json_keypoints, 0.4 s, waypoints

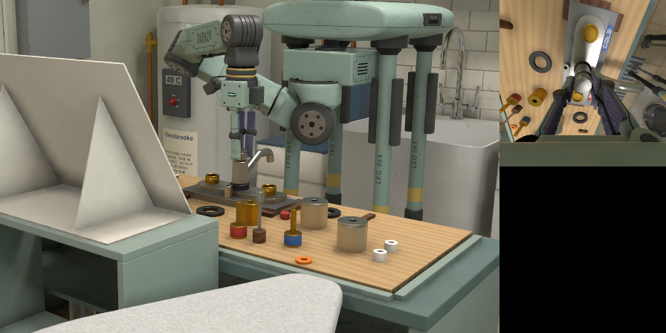R 577 30 125, 0 0 -100, -98 -19 0, 28. Camera 1732 893 412, -79 -57 -22, -59 81 2
{"arm": {"points": [577.0, 30.1, 245.3, 600.4, 34.5, 125.2, 553.2, 25.5, 125.3]}}

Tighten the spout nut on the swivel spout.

{"arm": {"points": [577.0, 29.1, 245.3, 595.9, 27.8, 125.3, 557.8, 30.2, 125.3]}}
